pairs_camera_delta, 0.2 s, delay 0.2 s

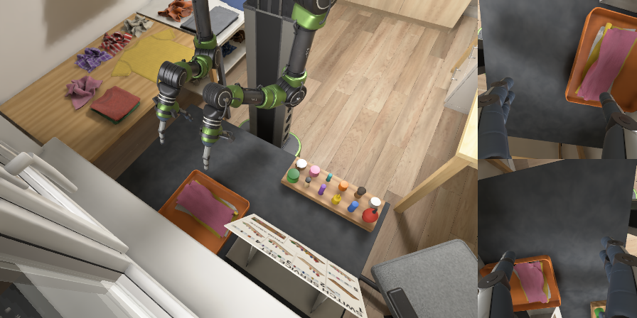R -254 -122 1050, 7 52 85, 64 -68 37, 126, tips 0 -75 146, 12 74 147, -12 74 147. L -84 -27 979, 7 53 84, -46 77 -44, 126, tips 0 75 145, 12 -74 146, -12 -74 146. Base. Camera 1000, -7 -52 -85

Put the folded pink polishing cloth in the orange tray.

R: position x=-15 y=-60 z=+30 rotation rx=+0.7 ry=+0.9 rz=+2.2 thumb thumb_x=+0 thumb_y=-1 thumb_z=+0 index index_x=+0 index_y=-1 index_z=+0 middle middle_x=+0 middle_y=+0 middle_z=+0 | L: position x=-2 y=-52 z=+25 rotation rx=+0.3 ry=+0.8 rz=+1.6 grip=-1 thumb thumb_x=+0 thumb_y=+0 thumb_z=+0 index index_x=+0 index_y=+0 index_z=+0 middle middle_x=+0 middle_y=+0 middle_z=+0 | base forward=+0 left=+0 turn_left=+0.0
